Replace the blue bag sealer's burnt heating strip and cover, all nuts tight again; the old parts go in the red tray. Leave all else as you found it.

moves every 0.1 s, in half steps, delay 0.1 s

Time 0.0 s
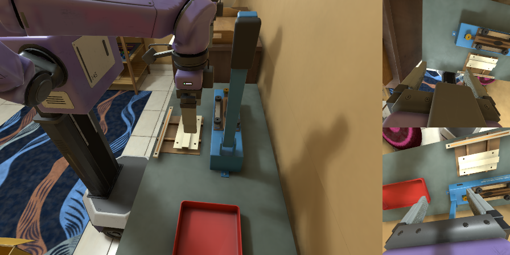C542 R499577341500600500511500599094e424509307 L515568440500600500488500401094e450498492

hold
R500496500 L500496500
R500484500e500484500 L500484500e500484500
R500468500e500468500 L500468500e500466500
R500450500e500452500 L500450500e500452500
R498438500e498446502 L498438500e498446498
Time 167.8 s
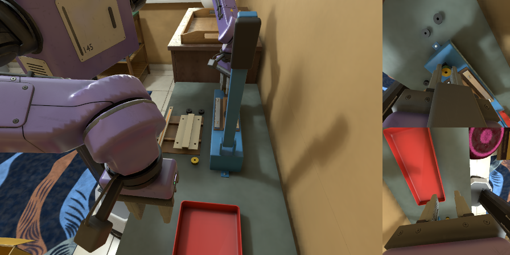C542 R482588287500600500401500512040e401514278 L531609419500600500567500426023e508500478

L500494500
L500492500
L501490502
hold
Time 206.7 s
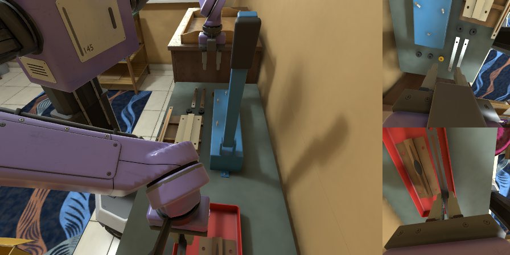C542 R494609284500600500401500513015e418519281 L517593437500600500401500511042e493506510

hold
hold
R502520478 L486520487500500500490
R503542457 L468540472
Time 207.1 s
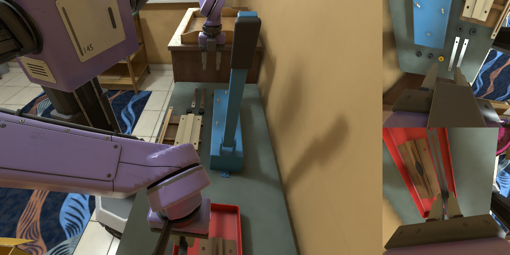C542 R494609283500600500401500513015e418519281 L517593437500600500401500511042e493505510

R502564439500498500500 L445556451
R503572436e520546503 L431556435500502500500e553486419
R501574453e521546504 L417550425e558486403
R501570477e520542507 L410542422e555488391
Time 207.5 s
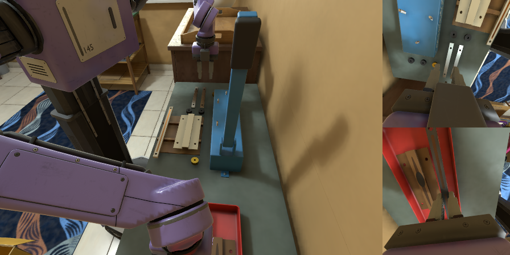C542 R495620274500600501401500512015e422526282 L508602428501600501401500511032e502502497

R501556493 L406536420e551490379
R500540500 L406532420e542496371
R500520500 L407530417e534502364
L407530417e524510363
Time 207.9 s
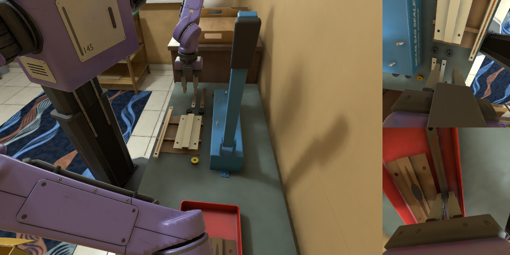C542 R495630272500600500401500512015e424531283 L492609414501600501401501512032e510501474

L411530419498502501500e516518365
L415530426e504522374
L432524440e499520400
L449518455
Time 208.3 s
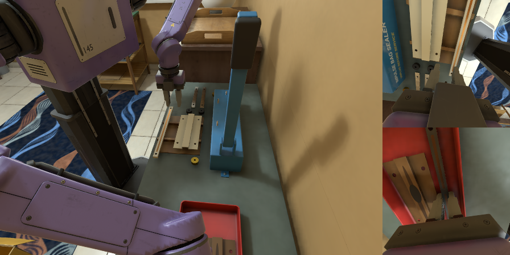C542 R495630272500600500401500512015e424531283 L476614401500600501401500513032e511504451

L472508475
R501500502
L496500497
hold
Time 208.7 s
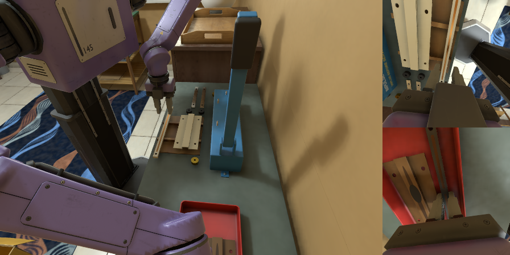C542 R495630272500600500401500512015e424531283 L471616397500600500401500513032e510505446

L500500500
hold
Le515530522
Le527560540
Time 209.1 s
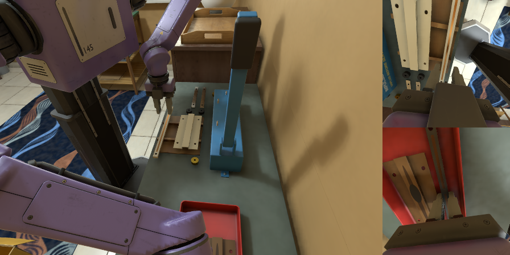C542 R495630272500600500401500512015e424531283 L471616397500600500401500513032e511506446

Le532580553
Le527590556
Le519588549
Le512584546
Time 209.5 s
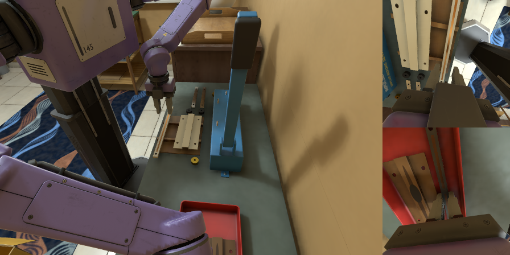C542 R495630272500600500401500512015e424531283 L471616397500600500401500513032e516521455

hold
hold
hold
hold
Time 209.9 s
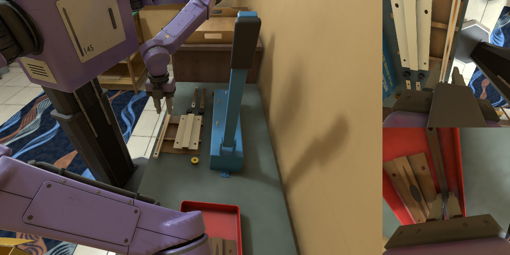C542 R495630272500600500401500512015e424531283 L471616397500600500401500513032e517528459

L500516488
L503532480500498500500
L503544477e498536476
L503544485
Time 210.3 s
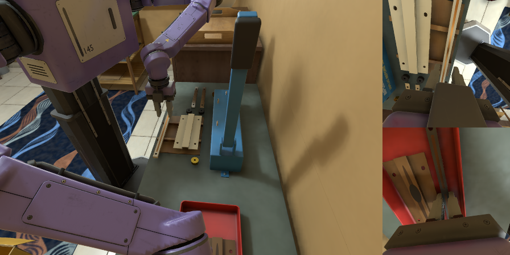C542 R495630272500600500401500512015e424531283 L471620394500600500401500512032e516531456

L502542492
L501536497
L500524500
hold
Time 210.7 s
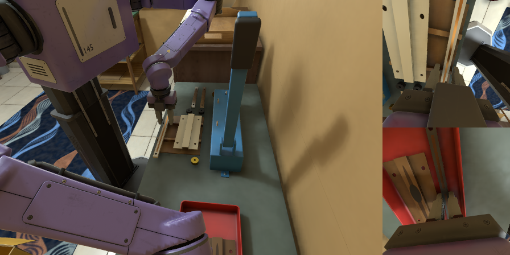C542 R495630272500600500401500512015e424531283 L472627393500600500401500512032e516535454

hold
hold
L498500501500500500468
hold
hold
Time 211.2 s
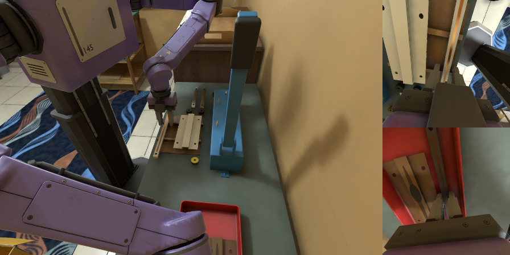C542 R495630272500600500401500512015e424531283 L472627393500600500401500512015e516536454

hold
L500498500
L500486500
L500474500
L500466500e502480508
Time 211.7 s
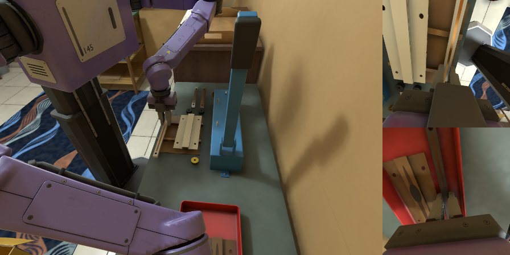C542 R495630272500600500401500512015e424531283 L472625393500600500401500512015e516534454

L500466500e501486511
L500476500e501488506
hold
hold
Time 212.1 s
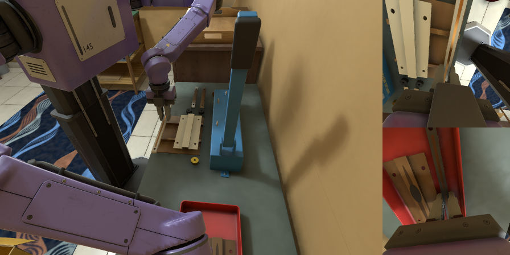C542 R495630272500600500401500512015e424531283 L472621393500600500401500512015e516532455

hold
hold
R500500500500500500510 L523486501
R500500500500500500508 L552472503
L583456504e502472561
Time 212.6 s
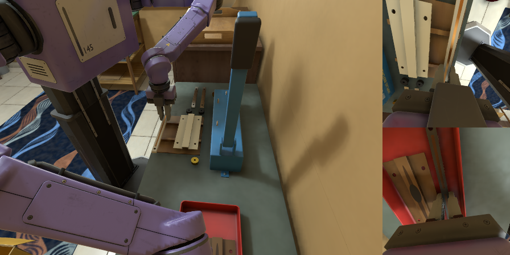C542 R495630272500600500401500512024e424531283 L474620393500600500401500512015e517530458

L598448507
L606442509
R498494501 L610440507500500500500e494470559
R498474501 L610444507e493478552
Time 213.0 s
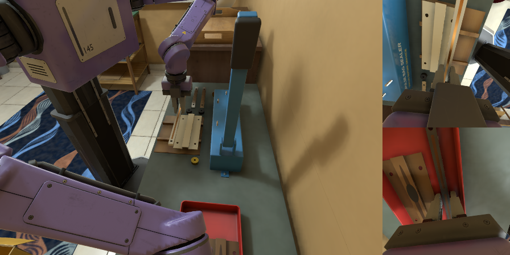C542 R495630272500600500401500512023e424531283 L491611394500600500401500512015e516524469

R498446501 L614450507e492482543
R497416504 L617462508e494488533
R493396508 L620472508e496496521
R483390523 L612484508e499506510
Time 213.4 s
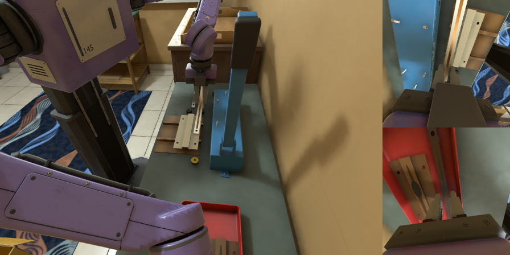C542 R494620272501600500401501512023e420525281 L511602395500600500401500512015e515522475

R470394540501500502500 L601494508
R459400553 L572510505
R455404558501500502540 L545522502
R455410560501500502540 L519532501
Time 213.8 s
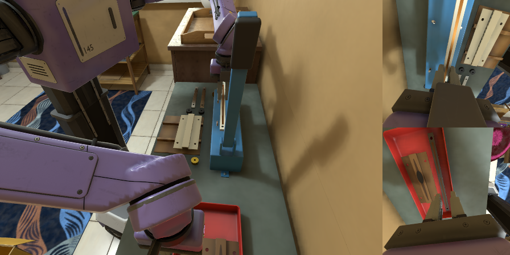C542 R490602279501600500401501512023e409516279 L527602396499600500401499512015e515524475

R458418556501498502540 L507532501
R466432545501498502535e460486498 L500524500
R475450533
R485472518
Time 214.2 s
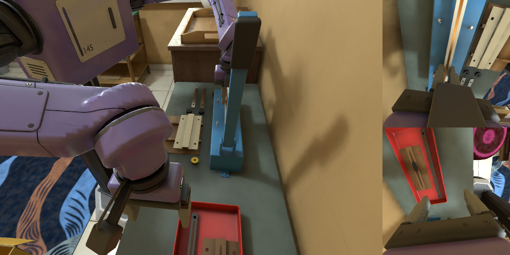C542 R483588288501600500401501511094e401513279 L529607396500600500401500512015e516526474

hold
hold
hold
hold
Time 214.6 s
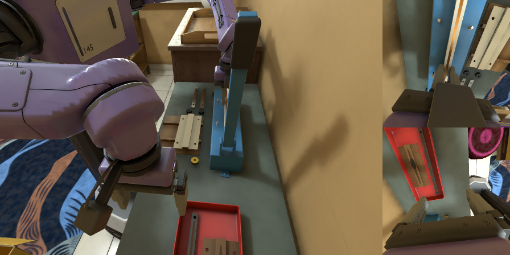C542 R482586290500600500401500511094e400513279 L529607396500600500401500512015e516526474

L500500500
L500504500
L500508500498500501500
L500510500
L500512500
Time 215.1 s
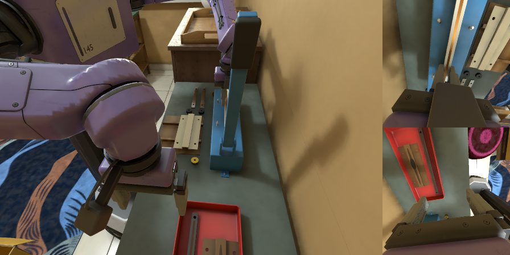C542 R482586290500600500401500511094e400513279 L529609396500600500401500512015e516527474

L498512501
L498512501
L500510500
L500510500e501512497
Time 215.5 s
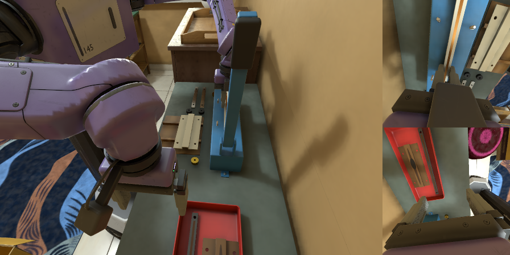C542 R482586290500600500401500511094e400513279 L529611396499600500401500512015e516528474

L500508500
L500508500
L500506500
hold
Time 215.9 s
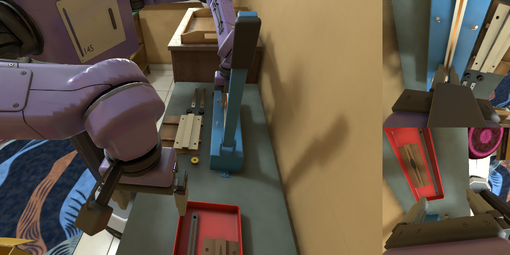C542 R482586290500600500401500511094e400513279 L529612396500600500401500512015e516529474

hold
hold
L500500500500500500511
hold
hold
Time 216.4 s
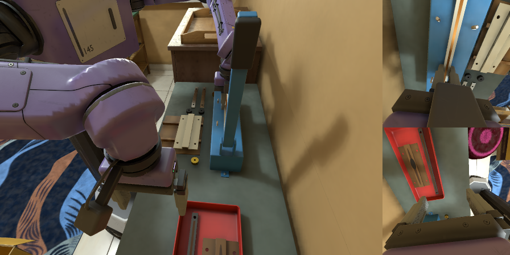C542 R482586290500600500401500511094e400513279 L529613396500600500401500512026e516529474

hold
L500486500
L500460500
L487442489
L464440470e501472486
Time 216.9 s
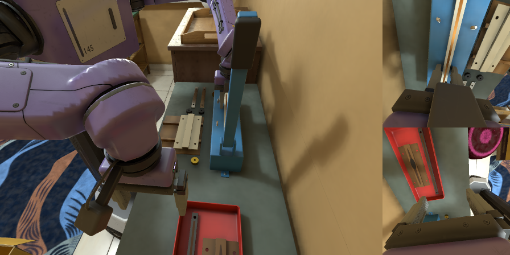C542 R482586290500600500401500511094e400513279 L529609396500600500401500512026e516526474

L441456448e504478466
R500500500 L424476430e506488441
L416494421
L415504415
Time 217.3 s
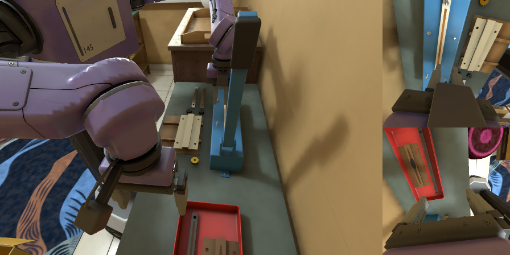C542 R482586290500600500401500511094e400513279 L519602387500600500401500512026e516523465

L423516412500500500509e497500405
L436530407503500501500e491518395
L451546406504500500500e484532385
L464560403506500499500e476542387
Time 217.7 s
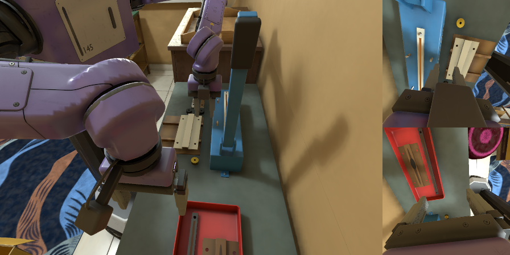C542 R482586290500600500401500511094e400513279 L506605371500600502401500512035e515525447

R500500500 L474564405506500499500e468548390
L478566409504500500500e459554395
L482556423504500500500e458548413
L487542441e464536436
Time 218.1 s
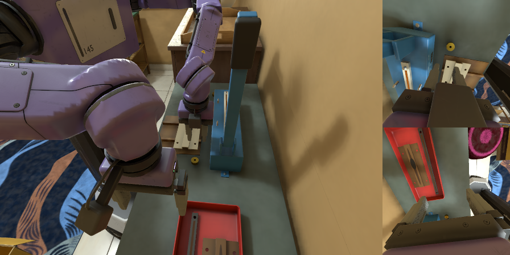C542 R482586290500600500401500511094e400513279 L500616355500600506401499512035e508533428

L492528461e475528459
L498514480499500498500e487514482
hold
hold
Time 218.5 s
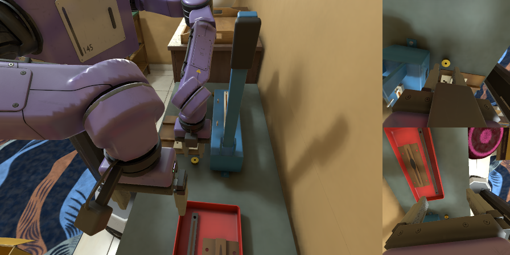C542 R482586290500600500401500511094e400513279 L499621348500600507401500512035e504537422

L501500502
hold
L500508500
L501522502
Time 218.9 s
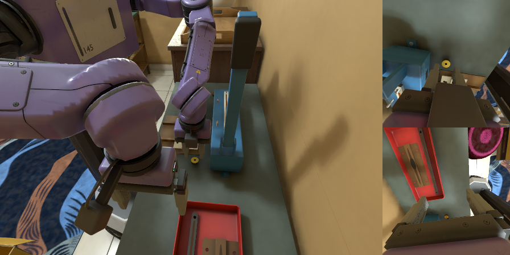C542 R482586290500600500401500511094e400513279 L499621348501600507401500511035e505537423

L501534502
L501538502
L500536500
L500534500
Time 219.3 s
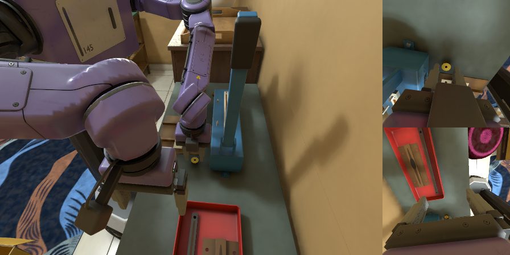C542 R482586290500600500401500511094e400513279 L499626348501600507401500511035e503540422

L500524500
L500514500
hold
hold
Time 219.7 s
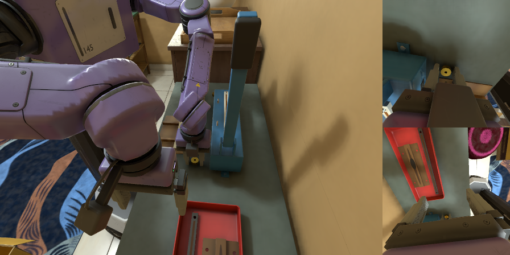C542 R482586290500600500401500511094e400513279 L499631348501600507401500511035e503542421

hold
L500500500500500500484
hold
hold
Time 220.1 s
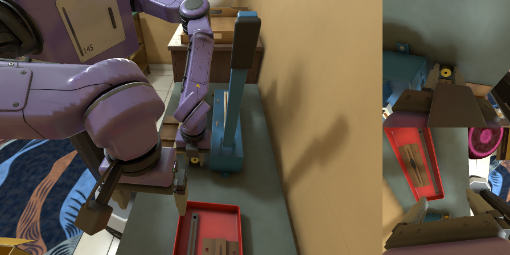C542 R482586290500600500401500511094e400513279 L499631348501600507401500511023e503542421

hold
L501492502500500500495
L501480502
L500468500e508486509
L500466500
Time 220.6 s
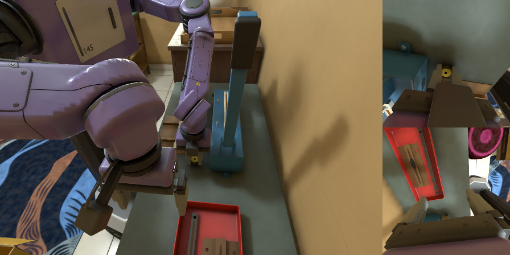C542 R482586290500600500401500511094e400513279 L499628348501600507401500511023e503540422

L498472501
L500484500
hold
L500498500
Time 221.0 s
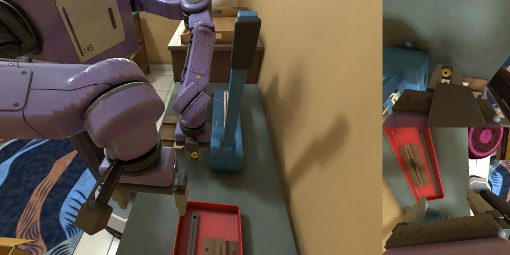C542 R482586290500600500401500511094e400513279 L499624348501600507401500511023e504539422

hold
hold
L500484504493498499500
L503468510487488501500
L508452530487452501500e535458558
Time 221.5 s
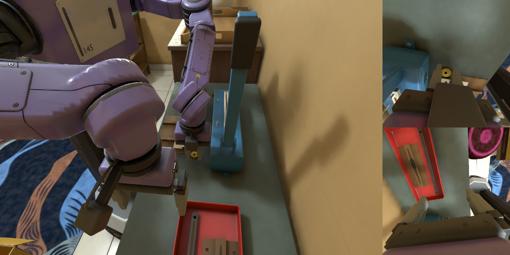C542 R482586290500600500401500511094e400513279 L499622348501600503400500509023e506536425

L512448553493414499500e534442561
L516444569497386499500e530428566
L516444578500376500500e524422567
L517444580501374502500e517420566
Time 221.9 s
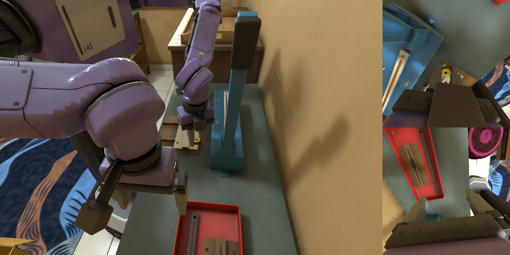C542 R482586290500600500401500511094e400513279 L502613359501600499412500452023e512525436

L520446580501374502500e510422566
L530452573501372502500e501424559
L540460562501372502500e496434550
L557470544501372502500e493448532
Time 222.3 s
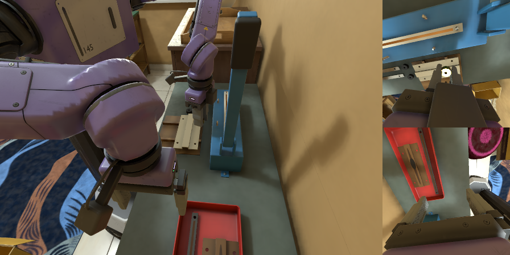C542 R482586290500600500401500511094e400513279 L507604372500600499470500404023e513512447

L571480529501374502500e493462516
L582490511500374500500e492476498
L583498497500382500500e492486482
L567504472496408500500e494502469
